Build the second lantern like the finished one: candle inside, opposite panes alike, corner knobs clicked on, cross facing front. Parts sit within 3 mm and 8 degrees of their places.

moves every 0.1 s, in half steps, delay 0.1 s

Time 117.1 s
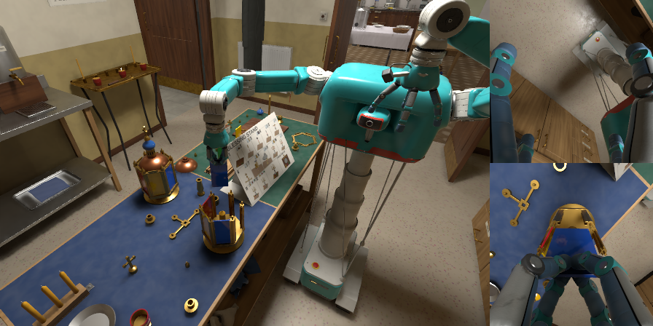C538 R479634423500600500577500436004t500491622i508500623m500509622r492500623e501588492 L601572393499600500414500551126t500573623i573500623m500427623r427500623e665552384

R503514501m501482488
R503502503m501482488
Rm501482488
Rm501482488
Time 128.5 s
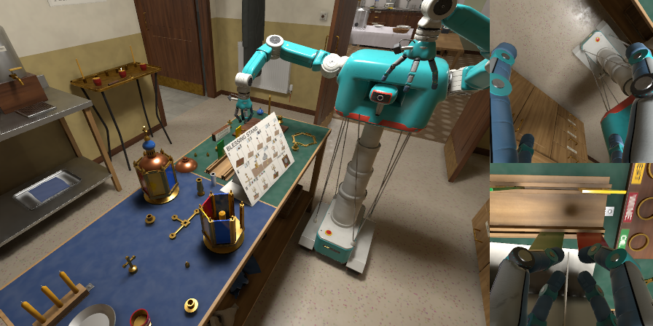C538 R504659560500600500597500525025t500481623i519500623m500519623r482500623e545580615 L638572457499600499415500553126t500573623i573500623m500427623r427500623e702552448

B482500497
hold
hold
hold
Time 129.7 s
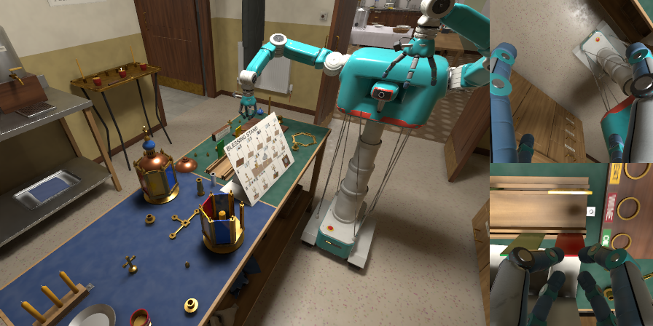C538 R507660566500600500597500524025t500481623i519500623m500519623r482500623e548580620 L640572462499600500416500554126t500573623i573500623m500427623r427500623e704552451

R521524483
R530542478500502500500
R532552477
R524548484
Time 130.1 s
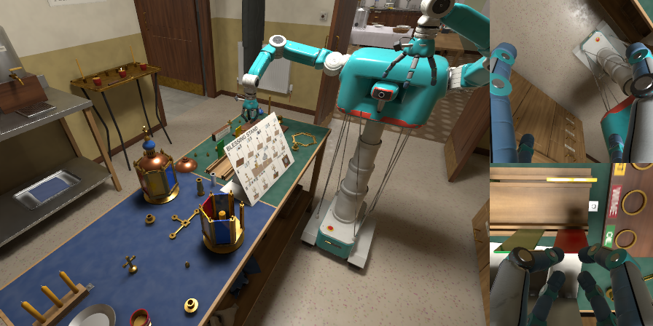C538 R511665562500600500597500524025t500481623i519500623m500519623r482500623e547582619 L640572462499600500416500554126t500573623i573500623m500427623r427500623e704552451

R512536493
R504518499
hold
hold
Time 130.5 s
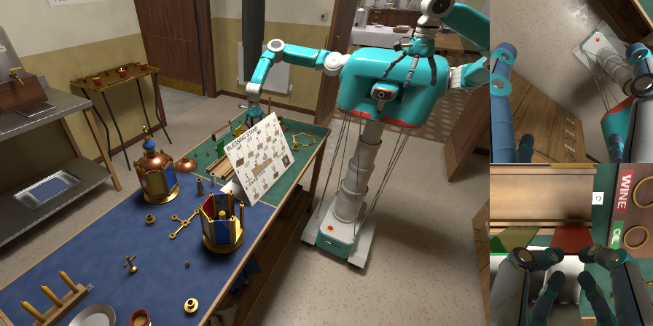C538 R514673560500600500597500523025t500481623i519500623m500519623r482500623e545586617 L640572462499600500416500554126t500573623i573500623m500427623r427500623e704552451

hold
R503512501498500501500
R503528501
R501532502
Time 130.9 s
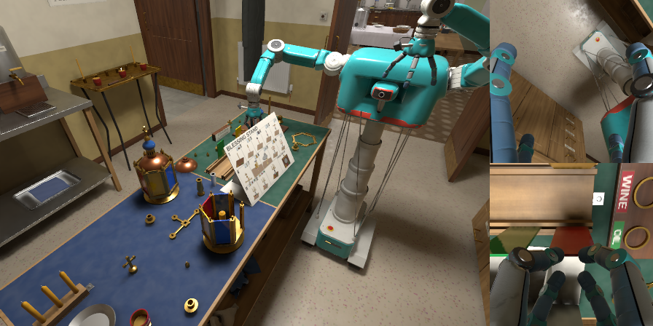C538 R514674560500600500597500523025t500481623i519500623m500519623r482500623e545587617 L640572462499600500416500554126t500573623i573500623m500427623r427500623e704552451

R501528502
R501520502
R501516502
R501508502
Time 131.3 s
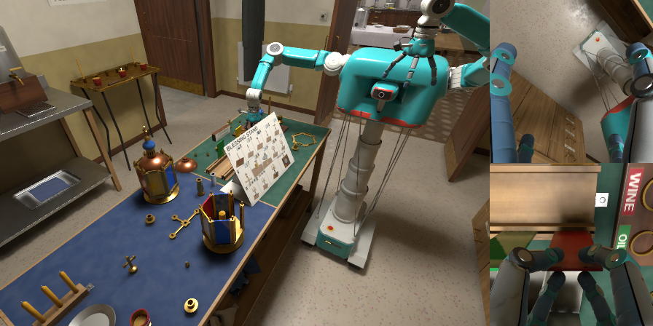C538 R514682560500600499597500523025t500481623i519500623m500519623r482500623e544591615 L640572462499600500416500554126t500573623i573500623m500427623r427500623e704552451

hold
hold
Rt500504500i495500500m500496500r504500500
Rt500505500r505500500
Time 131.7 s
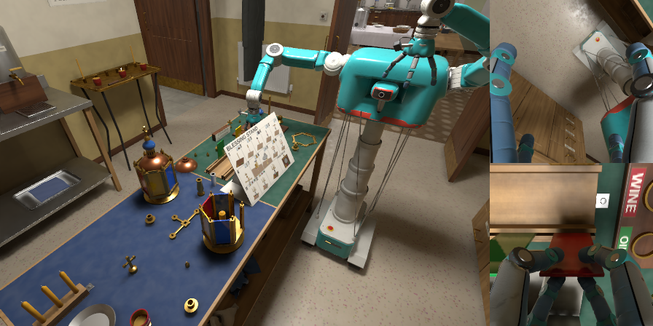C538 R514682560500600499597500523025t500481623i519500623m500519623r482500623e544591615 L640572462499600500416500554126t500573623i573500623m500427623r427500623e704552451

Rt500505500i494500500m500495500r505500500
R501496502t500505500i494500500m500495500r505500500
Rt500505500i494500500m500495500r505500500
Rt500505500i494500500m500495500r506500500
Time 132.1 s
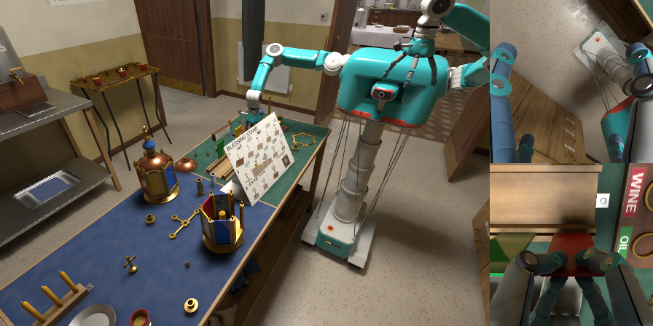C538 R514682560500600499597500523013t500487623i512500624m500513623r487500623e544591615 L640572462499600500416500553126t500573623i573500623m500427623r427500623e704552451

Rt500505500i494500500m500495500r506500500
Rt500501499i497500498m500498499r503500498
Rt500505496i490500494m500491495r510500494
Rt500510493i483500489m500484490r517500489
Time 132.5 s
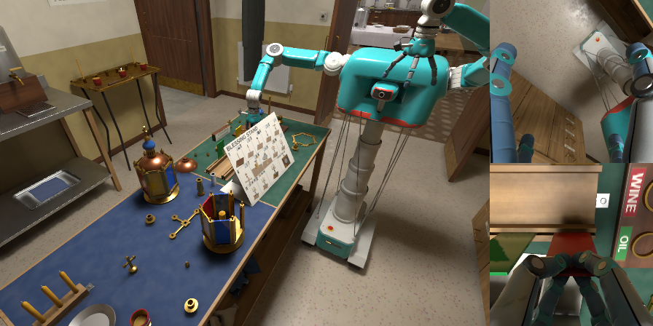C538 R514682560500600499597500523008t500490624i510500625m500511624r489500625e544591615 L640572462499600500416500553126t500573623i573500623m500427623r427500623e704552451

R500496500t500514492i479500487m500481488r520500487
R501482502t500512493i480500487
R501466502
R501454502
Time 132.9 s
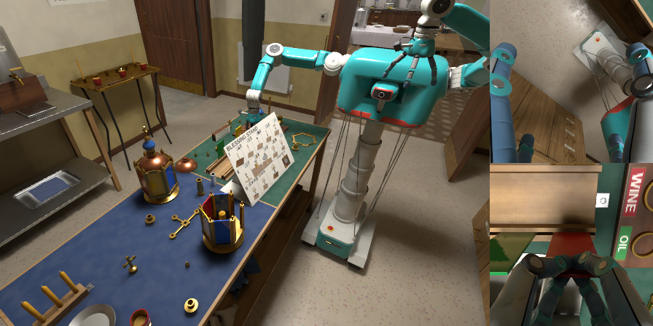C538 R514681560500600499597500523004t500492622i508500623m500509622r491500623e544590616 L640572462499600500415500553126t500573623i573500623m500427623r427500623e704552451

R501446502
R501428502
R503410501
R503398501
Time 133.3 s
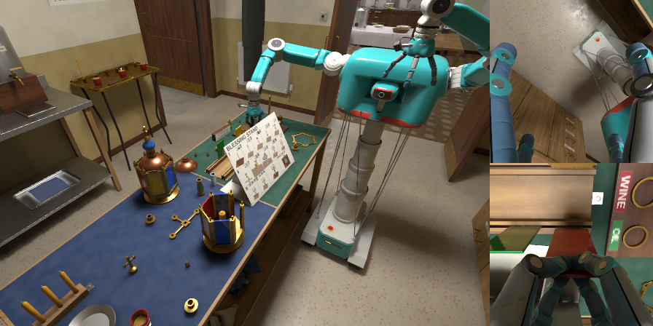C538 R514667560500600499597500523004t500492622i508500623m500509622r491500623e547581619 L640572462499600500415500553126t500573623i573500623m500427623r427500623e704552451

R503392501
R500390500
R502392499
R503394492
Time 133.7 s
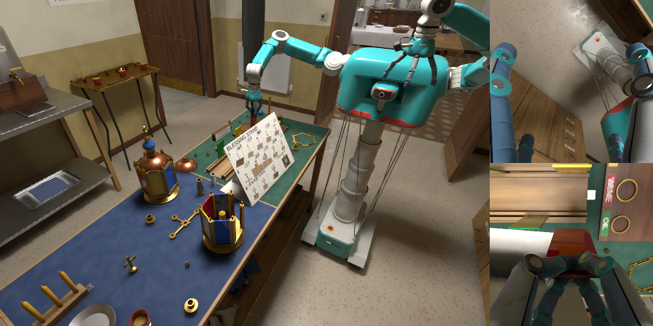C538 R514644560500600499597500524004t500492622i508500623m500509622r491500623e551573622 L640572462499600500415500553126t500573623i573500623m500427623r427500623e704552451

R508394482
R512400463500500500500
R516410447
R522430429500498500500
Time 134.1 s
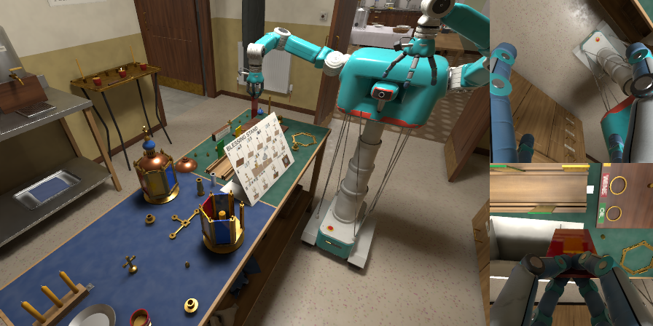C538 R516622554500600499597501524004t500492622i508500623m500509622r491500623e549573618 L640572462499600500415500553126t500573623i573500623m500427623r427500623e704552451

R525446415e466520427
R528464406500498500500e468518416
R530480400e471522408
R532494400500498500500
